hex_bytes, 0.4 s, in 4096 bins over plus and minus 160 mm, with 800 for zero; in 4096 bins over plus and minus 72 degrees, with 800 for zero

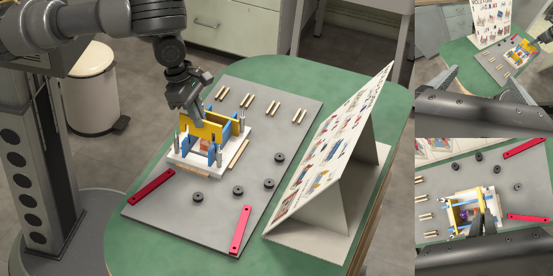R -24 1105 1237, 32 93 -15, -43 0 -90, 6. L 173 951 1704, 22 59 -78, -96 0 -28, 110. Base. Camera 1246, 0 68 73, 100 1 0

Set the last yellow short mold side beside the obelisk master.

7D580985A800800800FF9800800800800800800000800800800
